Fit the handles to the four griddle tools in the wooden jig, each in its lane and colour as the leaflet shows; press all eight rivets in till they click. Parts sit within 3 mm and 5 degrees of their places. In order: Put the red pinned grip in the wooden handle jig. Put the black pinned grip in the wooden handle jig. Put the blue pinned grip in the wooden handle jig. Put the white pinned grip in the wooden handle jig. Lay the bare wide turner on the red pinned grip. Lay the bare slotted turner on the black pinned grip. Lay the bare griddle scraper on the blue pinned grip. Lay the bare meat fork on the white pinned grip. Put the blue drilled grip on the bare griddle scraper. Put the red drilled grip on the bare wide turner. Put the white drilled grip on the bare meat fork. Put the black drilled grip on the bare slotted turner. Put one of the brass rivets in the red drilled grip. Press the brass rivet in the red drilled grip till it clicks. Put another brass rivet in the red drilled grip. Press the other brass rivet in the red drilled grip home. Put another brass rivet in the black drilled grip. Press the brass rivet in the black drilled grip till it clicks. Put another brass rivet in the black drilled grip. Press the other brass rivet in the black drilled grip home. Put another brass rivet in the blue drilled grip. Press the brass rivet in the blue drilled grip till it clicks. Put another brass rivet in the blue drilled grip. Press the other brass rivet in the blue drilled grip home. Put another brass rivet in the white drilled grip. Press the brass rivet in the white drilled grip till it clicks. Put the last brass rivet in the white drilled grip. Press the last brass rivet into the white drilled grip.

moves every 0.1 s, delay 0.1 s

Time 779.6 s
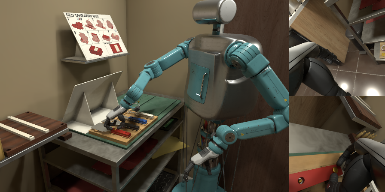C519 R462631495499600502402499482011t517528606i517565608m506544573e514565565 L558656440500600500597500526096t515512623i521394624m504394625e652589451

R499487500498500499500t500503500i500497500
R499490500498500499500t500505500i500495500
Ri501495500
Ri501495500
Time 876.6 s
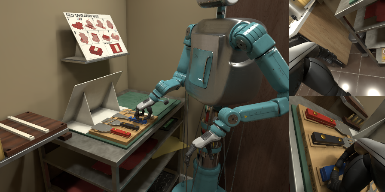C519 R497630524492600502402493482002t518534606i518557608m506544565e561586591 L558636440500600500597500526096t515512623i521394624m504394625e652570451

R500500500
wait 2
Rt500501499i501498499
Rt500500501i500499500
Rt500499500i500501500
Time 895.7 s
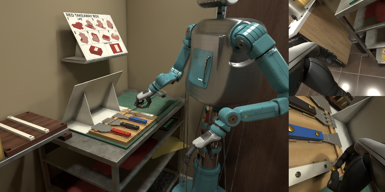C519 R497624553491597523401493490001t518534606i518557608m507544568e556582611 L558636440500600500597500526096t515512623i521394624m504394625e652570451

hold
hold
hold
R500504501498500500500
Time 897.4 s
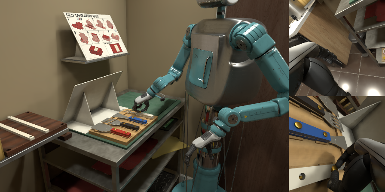C519 R493629551488597522402493480001t518534606i518557608m507544568e555581612 L558636440500600500597500526096t515512623i521394624m504394625e652570451

R500501502488500498500t501502499
R500501503486500498500
R500501502487500498500
R499502502490500498500
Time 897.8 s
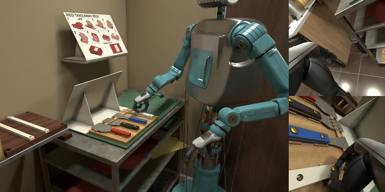C519 R493630551491600504402492481001t518534606i518557608m507544568e557580617 L558636440500600500597500526096t515512623i521394624m504394625e652570451

R499502501495500499500e499497507
hold
hold
hold
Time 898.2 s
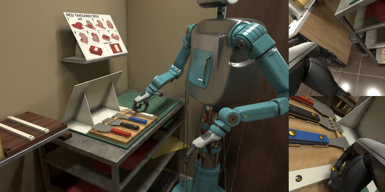C519 R493630551493600498402492481001t518534606i518557608m507544568e557579621 L558636440500600500597500526096t515512623i521394624m504394625e652570451

Rt500501500i500499500
Rt500500499i500499500
Rt500499500i500501500
Rt500498500i500502500
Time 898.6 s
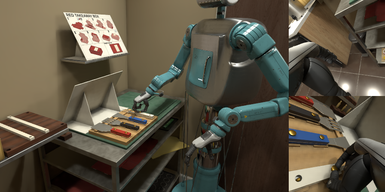C519 R493630551493600498402492481002t518534606i518557608m507544568e557579621 L558636440500600500597500526096t515512623i521394624m504394625e652570451

Rt500497500i500503499
Rt500497500i500503499
Rt499495501i499506500m500500503
Rt499497500i499505500m500500504
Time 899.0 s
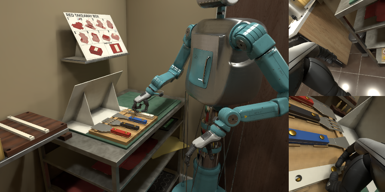C519 R493630551493600498402492481007t518530606i518561608m506544568e557579621 L558636440500600500597500526096t515512623i521394624m504394625e652570451

Rm500500505
Rm500500504
Rt500501500
hold
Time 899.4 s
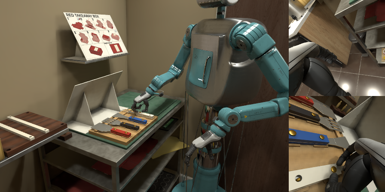C519 R493630551493600498402492481011t517528606i517565608m507543573e557579621 L558636440500600500597500526096t515512623i521394624m504394625e652570451

hold
R499493500501501496500
R499487500502501493500t500503500i500497500
R499489499502500494500t500505500i500495500
hold
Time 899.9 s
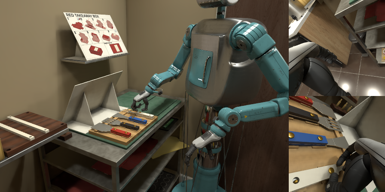C519 R493628551498600499402498482010t517529606i517565608m507543574e555579620 L558636440500600500597500526096t515512623i521394624m504394625e652570451

Ri500495500
Ri501495500
Rt500501500i501495500
Rt500502500i501495500
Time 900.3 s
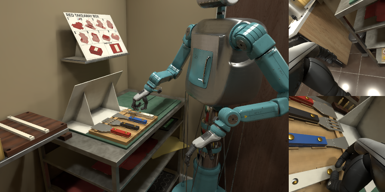C519 R493627551500600500402500482002t517534606i518559608m507543574e554579619 L558636440500600500597500526096t515512623i521394624m504394625e652570451

Rt500503500i500495500
Rt500503500i500495500
Rt500503500
R500501500t500503500
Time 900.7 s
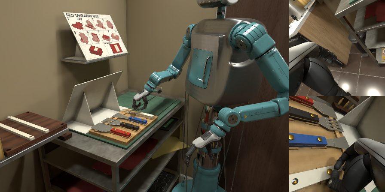C519 R493627551500600500402500482000t517536606i519553608m507543574e554579619 L558636440500600500597500526096t515512623i521394624m504394625e652570451

R501504499t500504500
R503508499t500504500
R503508499t500505500
R501506499t501502498i501497498m500500499
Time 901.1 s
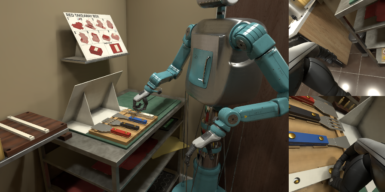C519 R494629551500600500402500482000t517540607i519552609m507543574e555579619 L558636440500600500597500526096t515512623i521394624m504394625e652570451

R500506500m500500497
R500507500t501506496i501492496
R501506500t502512493i502489493m500500497
Rt502514492i503488492m500500497
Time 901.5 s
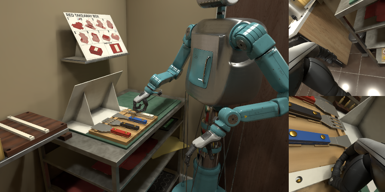C519 R493630551500600500402500482000t518540606i519550607m507543571e555579619 L558636440500600500597500526096t515512623i521394624m504394625e652570451

Rm500500497
Rm500500497
Rm500500497
Rm500500497
R502503500m500500497
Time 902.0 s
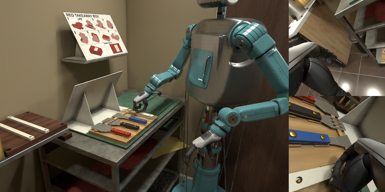C519 R493630551500600500402499482000t518540605i519550607m507544567e555579619 L558636440500600500597500526096t515512623i521394624m504394625e652570451

R504493502m500500497
R506482505
R506478508500503501500t501507495i501494495m500500501
R507483509500506501500t500496499i499506499m499500507
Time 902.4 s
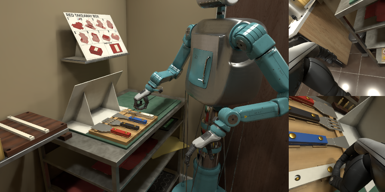C519 R495626552500600500402500482000t518541606i519550607m507544564e555579620 L558636440500600500597500526096t515512623i521394624m504394625e652570451

R507489510500512501500t500488502i498515501m500500506
R507494510500516502500t500487502i496516502m500500506e510504496
R508499510501518503500t499489503m500500505e512506493
R508501510501518503500t500495500i499504500e513507491
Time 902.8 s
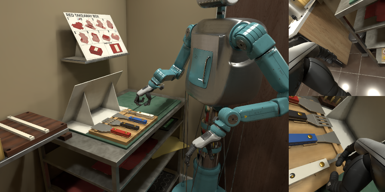C519 R498621556497600500400497501009t518530607i519564608m507543571e559580621 L558636440500600500597500526096t515512623i521394624m504394625e652570451

R508503509500517502500i499501500
R508506509500516502500t500500499m500500501
R509516511501513502500
R510525512501508501500
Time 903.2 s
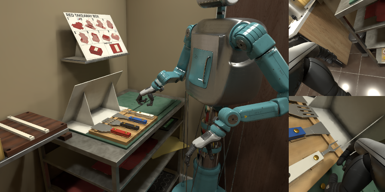C519 R501623561494600501404494526013t517527607i518566608m506543574e565582617 L558636440500600500597500526096t515512623i521394624m504394625e652570451

R508528511501505501500
R506525509500504501500
R504515505
hold
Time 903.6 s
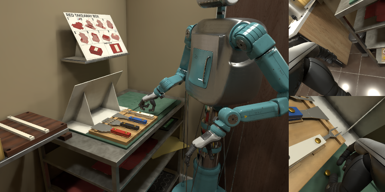C519 R505634565493600502406493533012t517528606i517566608m506543574e571583618 L558636440500600500597500526096t515512623i521394624m504394625e652570451

hold
hold
R499505497
R498509495501501500500
R498511495e495502494
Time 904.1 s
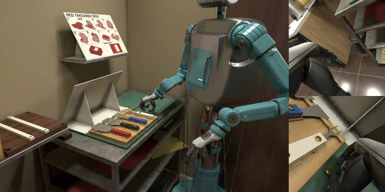C519 R505635565493600502406492533012t517528606i517566608m506543574e571583617 L558636440500600500597500526096t515512623i521394624m504394625e652570451

R499510497e496500497
Re499500499
R500502500
hold
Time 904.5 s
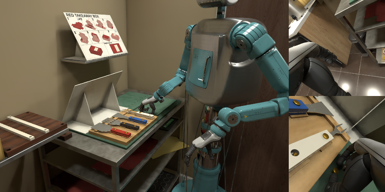C519 R504639563493600503406492534012t517528606i517566608m506543574e570584615 L558636440500600500597500526096t515512623i521394624m504394625e652570451

hold
hold
R500501500t500503500i500497500
R499502500t500505500i500495500
hold
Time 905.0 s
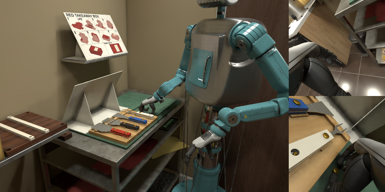C519 R504639563493600503406492534012t517528607i517566608m506543574e570584615 L558636440500600500597500526096t515512623i521394624m504394625e652570451

R500500500i500495500
Ri500495500
Rt500501500i500495500
Rt500502500i500495500
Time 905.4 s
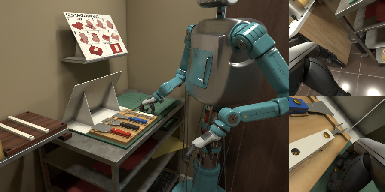C519 R504640563493600503406492534004t517533607i518560608m506543574e570584615 L558636440500600500597500526096t515512623i521394624m504394625e652570451

Rt500500499i500499500
Rt501501498i501498498m500500499
Rt501502498i501497497m500500497
hold
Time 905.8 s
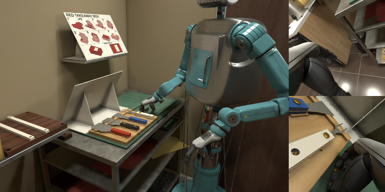C519 R504640563493600503406492534003t517532607i518558609m506543574e570584615 L558636440500600500597500526096t515512623i521394624m504394625e652570451

Rt500503499i500497499m500500497
Rm500500497
Rm500500497
Rm500500497
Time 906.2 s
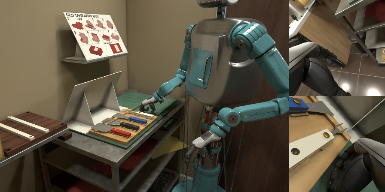C519 R504640563493600503406492534001t518534606i518557608m507543570e570584615 L558636440500600500597500526096t515512623i521394624m504394625e652570451

R500499500
R500494499i501496498m500500497
R500487497
R501475493
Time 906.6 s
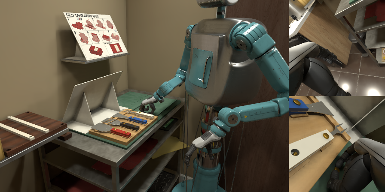C519 R504639563493600503406492534001t518534606i518558608m507543567e570584615 L558636440500600500597500526096t515512623i521394624m504394625e652570451

R502465488m500501499
R503466486
R503473486501499499500
R502483487504493499500e489500495
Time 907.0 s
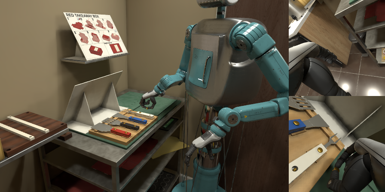C519 R505628560493600503406492534001t518534606i519557608m507544565e569585613 L558636440500600500597500526096t515512623i521394624m504394625e652570451

R501492488507486499500
R501498490508483499500
R502500489508483499500
R502500488508483499500
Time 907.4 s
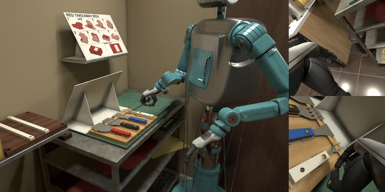C519 R506621554493599510402491517002t518534606i519557608m507544565e565584611 L558636440500600500597500526096t515512623i521394624m504394625e652570451

R502501488508484498500
R503504487507485499500
R503507485505488499500
R503511482504490500500
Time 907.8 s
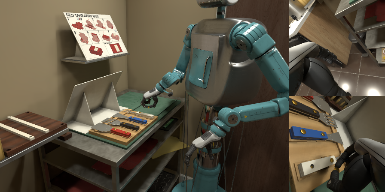C519 R507622549491598520401492492002t518534606i519557608m507544565e561584611 L558636440500600500597500526096t515512623i521394624m504394625e652570451

R504514481504492500500
R503510488
hold
hold
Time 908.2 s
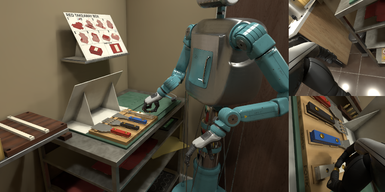C519 R508627543488596524402493481002t518534606i519557608m507544565e560584606 L558636440500600500597500526096t515512623i521394624m504394625e652570451

hold
R500502499
R500505498501500500500
R501506498
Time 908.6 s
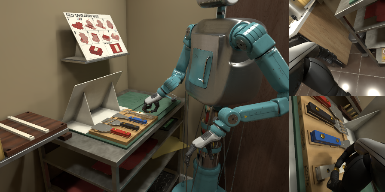C519 R508627543488596524402493481002t518534606i519557608m507544565e560584606 L558636440500600500597500526096t515512623i521394624m504394625e652570451

R500505498501499500500
R500503499
hold
hold
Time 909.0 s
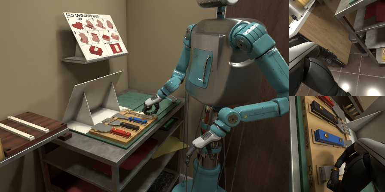C519 R508629542488596526402493480002t518534606i519557608m507544565e560584605 L558636440500600500597500526096t515512623i521394624m504394625e652570451

R500501499500501500500
R500502499e497499498
R500502499
R500502500
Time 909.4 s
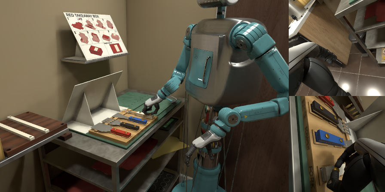C519 R508630541488596526402493481002t518534606i519557608m507544565e560584604 L558636440500600500597500526096t515512623i521394624m504394625e652570451

hold
hold
R500500500496500499500
R500500500492500498500
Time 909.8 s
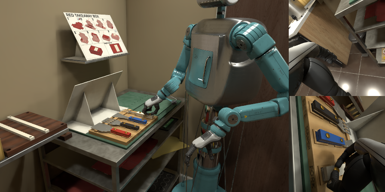C519 R508630541489596525402494480002t518534606i519557608m507544565e559584604 L558636440500600500597500526096t515512623i521394624m504394625e652570451

R500500502488500498500
R500501503486500498500
R499501503487500498500
R499501502490500498500
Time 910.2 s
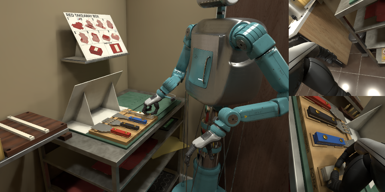C519 R508630542492599508402493482002t518534606i519557608m507544565e561584611 L558636440500600500597500526096t515512623i521394624m504394625e652570451

hold
R501501500498500500500
hold
hold
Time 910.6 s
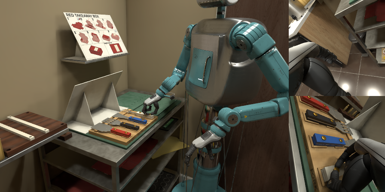C519 R508631541493600501402493482002t518534606i519557608m507544565e562583614 L558636440500600500597500526096t515512623i521394624m504394625e652570451

Rt499501500
Rt500501500i500499500
Rt500499500i500501500
Rt500499500
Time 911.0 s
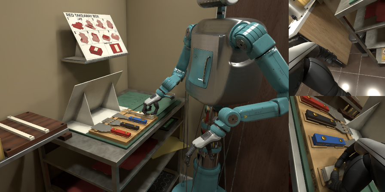C519 R508631541493600501402493482002t518534606i519558608m507544565e563583615 L558636440500600500597500526096t515512623i521394624m504394625e652570451

Rt500497500i500502499
Rt500497501i500502500
Rt500494501i499506500m500500502
Rt500494500m500499505
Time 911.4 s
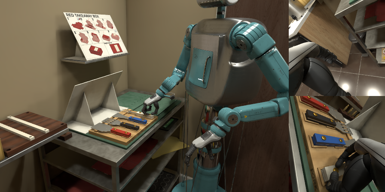C519 R508631541493600501402493482006t518531606i519560608m507544565e563583614 L558636440500600500597500526096t515512623i521394624m504394625e652570451

Rt500494501m500500506
Rt500496500m500500506
Rm500500505
hold
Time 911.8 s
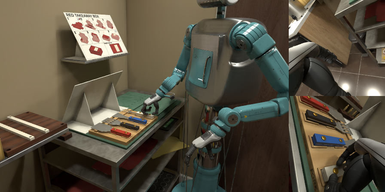C519 R508630541493600501402493482014t518526606i518565608m507544572e562583614 L558636440500600500597500526096t515512623i521394624m504394625e652570451

Rt499500500
Rt499501501
hold
R499499500500500499500
R499493501500500496500t500501501
R498488500499500494500t500501500
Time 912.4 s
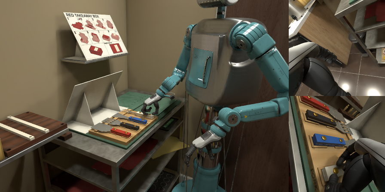C519 R508630541494600501402494482013t517526606i518565608m507544574e562583614 L558636440500600500597500526096t515512623i521394624m504394625e652570451

R499490500499500495500t500502500
hold
hold
Rt500503500i500497500
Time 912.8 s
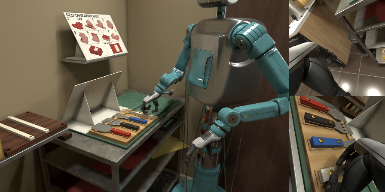C519 R508627542500600500402500482011t517528607i518565608m507544574e560582614 L558636440500600500597500526096t515512623i521394624m504394625e652570451

Rt500505500i500495500
hold
Ri501495500
Rt501502500i501495500
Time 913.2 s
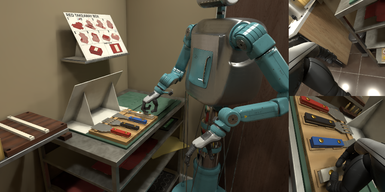C519 R508627542500600500402500482005t517532607i518561608m507544574e560582614 L558636440500600500597500526096t515512623i521394624m504394625e652570451

Ri501495500
Rt500502500i500495500
Rt500503500i501495500
Rt500504499i501495499
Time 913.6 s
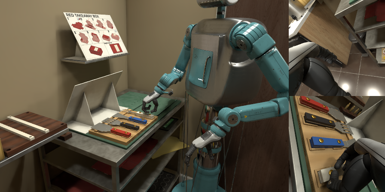C519 R508627541500600500402500482000t518535607i519555608m507544574e560582614 L558636440500600500597500526096t515512623i521394624m504394625e652570451

Rt500504499i500497499
R500501500
R501504502t500504500
R502508503t500504500
